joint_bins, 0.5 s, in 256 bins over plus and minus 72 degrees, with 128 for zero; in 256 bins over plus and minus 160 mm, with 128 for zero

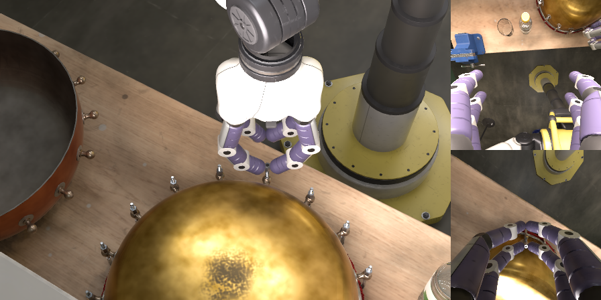R joints 115 13 -101 88 114 -86 -54, 659 7 121, 0 0 -100, -60 80 0, 0, tips 30 -12 234, 29 12 233, -29 16 235, -29 -15 235. L joints 153 47 -114 104 -45 104 -36, 491 353 400, 0 0 -100, 0 -100 0, 202, tips 29 117 235, 29 -117 235, -29 -117 235, -29 117 235. Torso joints 533. Camera 1131 300 1101, -38 -31 -87, -58 81 -3

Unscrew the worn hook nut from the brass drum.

126 129 131 128 126 126 106 0 128 129 128 128 127 128 128 127 127 128 129 127 128 128 128 128 128 128 128 255 128 128 128 128 128 128 128 128 128 128 128 128 128
